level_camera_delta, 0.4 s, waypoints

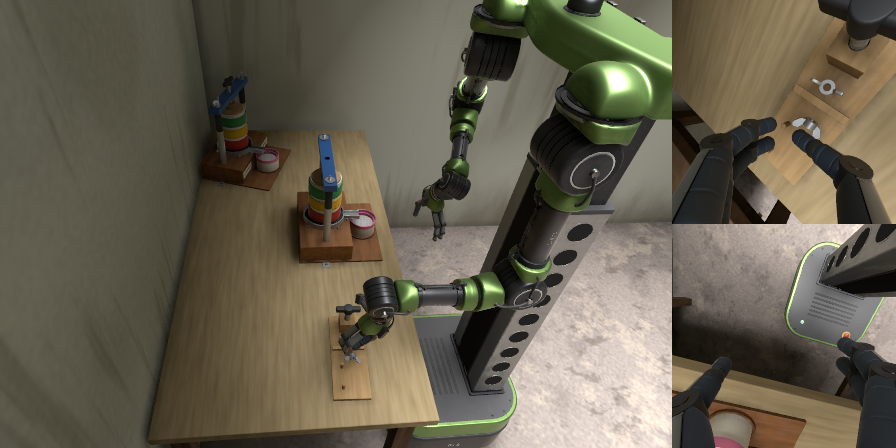R 381 1060 1167, 0 100 0, 46 0 -89, 115, tips 0 -67 145, 12 65 147, -12 65 147. L 103 1049 661, -45 89 -9, 77 44 46, 17, tips 0 17 145, 12 -16 147, -12 -17 147. Base. Camera 1135, 4 68 73, 100 -6 0

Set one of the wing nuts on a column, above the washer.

R500500500500500500501t500500500i500500500m500500500 L501502501473557499501t500500500i500500500m500500500 B500500500
